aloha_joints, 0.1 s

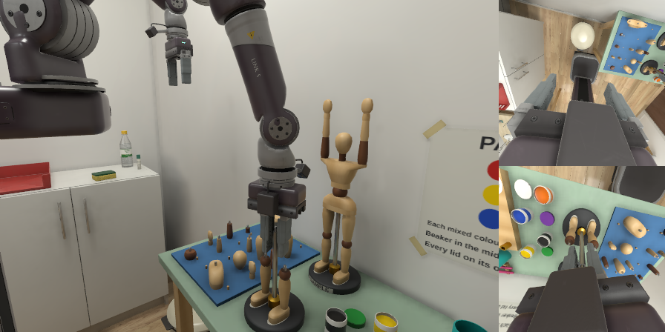R joints 39 37 60 65 0 19 119, 345 -421 146, -1 0 -100, -37 93 0, 21. L joints -14 7 12 104 0 56 14, 401 103 490, 0 0 -100, 0 -100 0, 94. Torso joints 858. Base. Camera 24 -757 400, 60 77 -21, 79 -61 0
[-0.245, 0.126, 0.215, 1.821, 0.000, 0.980, 0.245, 1.00, 0.683, 0.638, 1.043, 1.139, -0.005, 0.326, 2.085, 0.23, 0.858, 0.000, 0.000, 0.000]

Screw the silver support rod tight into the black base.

[-0.245, 0.126, 0.215, 1.821, 0.000, 0.980, 0.245, 1.00, 0.685, 0.646, 1.032, 1.142, 0.009, 0.331, 1.624, 0.23, 0.858, 0.000, 0.000, 0.000]
